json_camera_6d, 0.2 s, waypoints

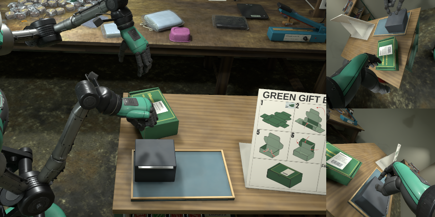R -49 49 983, 24 68 70, 93 -38 4, 5, tips 15 32 124, 16 62 125, 6 44 74, -10 40 66, -21 39 60. L -114 -152 1191, -17 67 72, -76 -55 34, 80, tips 15 1 125, 21 -94 125, 4 -94 125, -13 -95 121, -28 -96 107. Base. Camera 1639, 6 -77 -64
{"right": {"position": [-0.049, 0.049, 0.983], "rotation": [-0.292, -0.633, 0.717, 0.925, -0.377, 0.044], "gripper": 0.005, "thumb": [0.015, 0.032, 0.124], "index": [0.016, 0.062, 0.125], "middle": [0.006, 0.044, 0.074], "ring": [-0.010, 0.040, 0.066], "little": [-0.021, 0.039, 0.060]}, "left": {"position": [-0.114, -0.152, 1.191], "rotation": [-0.624, 0.491, -0.607, -0.762, -0.553, 0.337], "gripper": 0.080, "thumb": [0.015, 0.001, 0.125], "index": [0.021, -0.094, 0.125], "middle": [0.004, -0.094, 0.125], "ring": [-0.013, -0.095, 0.121], "little": [-0.028, -0.096, 0.107]}, "base": [0.000, 0.000, 0.000]}

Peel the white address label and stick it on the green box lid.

{"done": true}
